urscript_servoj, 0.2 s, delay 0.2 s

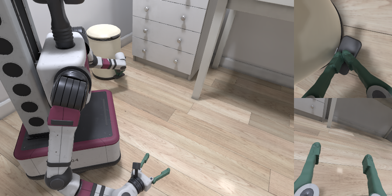R joints -22 24 77 -42 52 -131, 356 -289 162, 82 57 -10, 58 -81 7, 100. L joints 3 38 64 14 -69 -114, 309 605 59, -2 43 -90, 95 -27 -15, 0. Torso joints 99. Camera 157 -709 926, 23 73 -65, 97 -25 6
servoj([-0.3770, 0.4223, 1.3447, -0.7259, 0.9076, -2.2898]) # right
rq_move(0) # right
servoj([0.0561, 0.6650, 1.1161, 0.2425, -1.2033, -1.9965]) # left
rq_move(255) # left
set_torso([0.099])

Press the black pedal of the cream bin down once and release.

servoj([-0.3809, 0.4253, 1.3557, -0.7299, 0.8995, -2.2834]) # right
servoj([0.1087, 0.6192, 0.9515, 0.2105, -1.0926, -2.0161]) # left
rq_move(254) # left
set_torso([0.097])
